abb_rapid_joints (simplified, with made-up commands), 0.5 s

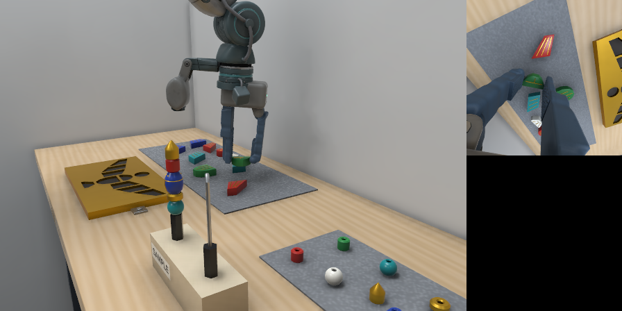R joints 22 49 83 3 51 -59, 617 -222 51, -4 6 -100, -57 82 7, 37. Torso joints 224. Base. Camera 84 -739 269, 69 67 -28, 69 -73 -2
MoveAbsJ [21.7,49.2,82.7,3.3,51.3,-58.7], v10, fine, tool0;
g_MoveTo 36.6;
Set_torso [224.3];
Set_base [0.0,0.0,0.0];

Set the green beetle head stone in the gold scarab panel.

MoveAbsJ [15.9,40.3,101.3,-2.7,43.1,-106.8], v200, fine, tool0;
g_MoveTo 30.8;
Set_base [0.0,0.2,0.0];
